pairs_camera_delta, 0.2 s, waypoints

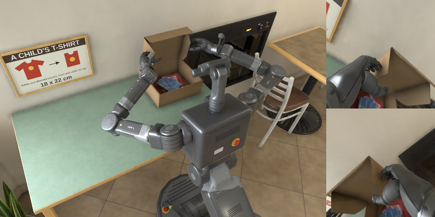R 172 -387 1612, -99 14 9, -4 -71 71, 62, tips 15 8 124, 21 85 125, 4 86 126, -12 86 121, -28 88 109. L -55 -303 1515, 53 -42 74, 83 42 -37, 62, tips 15 -8 124, 21 -85 126, 4 -85 125, -13 -86 122, -28 -88 109. Base. Camera 1157, 4 -70 -71

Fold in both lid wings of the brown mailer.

R: position x=+1 y=+3 z=-1 rotation rx=+0.0 ry=-0.1 rz=-0.2 grip=-2 thumb thumb_x=+0 thumb_y=+0 thumb_z=+0 index index_x=+0 index_y=-4 index_z=+0 middle middle_x=+0 middle_y=+0 middle_z=+0 ring ring_x=+0 ring_y=+0 ring_z=+0 little little_x=+0 little_y=+0 little_z=+0 | L: position x=+3 y=+3 z=+0 rotation rx=-0.1 ry=+0.7 rz=+0.7 grip=-2 thumb thumb_x=+0 thumb_y=+0 thumb_z=+0 index index_x=+0 index_y=+4 index_z=+0 middle middle_x=+0 middle_y=+0 middle_z=+0 ring ring_x=+0 ring_y=+0 ring_z=+0 | base forward=+0 left=+0 turn_left=+0.0
